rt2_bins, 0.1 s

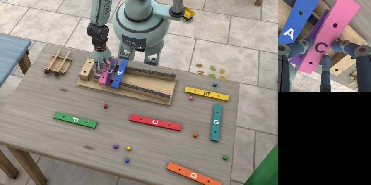R 349 -77 98, 2 0 -100, 13 -99 0, 33, tips 0 -31 147, 17 13 144, -17 13 144. Base. Camera 1268 356 1235, -58 -15 -80, -26 97 0

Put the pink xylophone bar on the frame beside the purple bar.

0 120 120 129 129 128 121 225 128 128 128 128 128 128 128 128 128 128 128 128
